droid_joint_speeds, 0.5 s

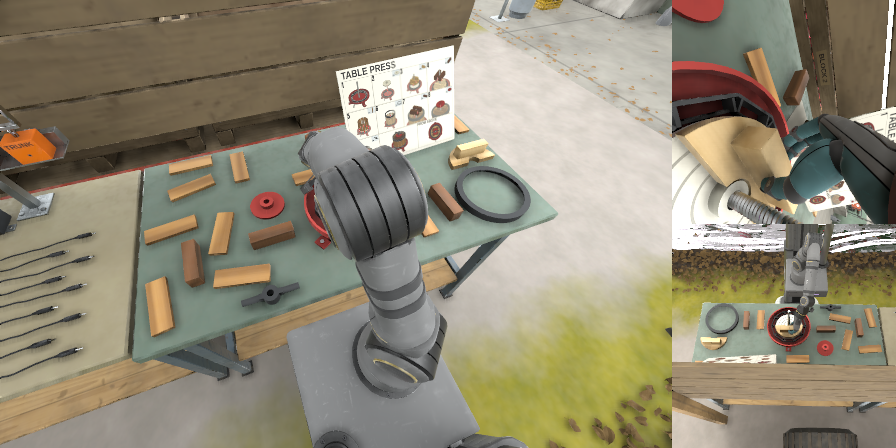R joints -44 16 -44 115 -36 28 23, 492 -65 117, -15 -50 -85, 99 -5 -14, 24, tips 13 19 105, 20 56 106, 6 56 105. Torso joints 492. Base. Camera 7 134 654, 54 -20 -82, -34 -94 0

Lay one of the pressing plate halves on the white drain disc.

[0.01, 0.01, 0.01, -0.01, 0.01, 0.00, -0.01, 0.52, 0.000, -0.022, 0.001, 0.000, 0.021, 0.001, 0.000, 0.018, 0.001, 0.000, 0.000, 0.000, 0.000]
